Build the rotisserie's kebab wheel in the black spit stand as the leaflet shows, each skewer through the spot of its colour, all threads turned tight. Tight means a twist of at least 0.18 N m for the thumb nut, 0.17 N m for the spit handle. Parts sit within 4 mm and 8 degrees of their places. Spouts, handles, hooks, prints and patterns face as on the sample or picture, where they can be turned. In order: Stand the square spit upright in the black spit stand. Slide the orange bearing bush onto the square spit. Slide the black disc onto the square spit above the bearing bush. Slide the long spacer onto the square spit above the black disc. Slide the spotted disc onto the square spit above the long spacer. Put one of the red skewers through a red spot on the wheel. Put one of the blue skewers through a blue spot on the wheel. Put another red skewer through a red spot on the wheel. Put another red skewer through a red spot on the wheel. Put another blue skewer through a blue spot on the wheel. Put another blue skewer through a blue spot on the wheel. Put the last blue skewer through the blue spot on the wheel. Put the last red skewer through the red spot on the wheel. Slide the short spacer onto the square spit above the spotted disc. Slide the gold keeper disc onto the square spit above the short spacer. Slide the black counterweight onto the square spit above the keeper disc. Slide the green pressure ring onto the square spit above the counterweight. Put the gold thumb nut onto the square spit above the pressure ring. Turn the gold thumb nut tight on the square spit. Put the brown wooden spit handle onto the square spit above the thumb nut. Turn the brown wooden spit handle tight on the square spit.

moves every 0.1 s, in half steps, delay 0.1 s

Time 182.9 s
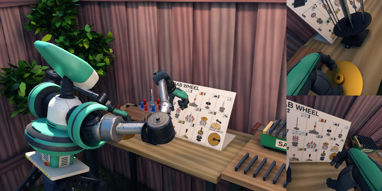C521 R540652607494598516593500537034t515522624i524571626m506571626r490540566l478539559e509630506 L460706668505599486406500467049t515485624i523421625m506421625r490460566l478461559e358632692

R572516414
R568516419499498502500
R555512435
R539508455
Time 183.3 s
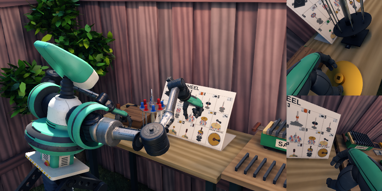C521 R554655589493598516592500538034t515522624i524571626m506571626r490540566l478539559e503634496 L460706667505599487406500467049t515485624i523421625m506421625r490460566l478461559e358632692

R520504476
hold
hold
hold
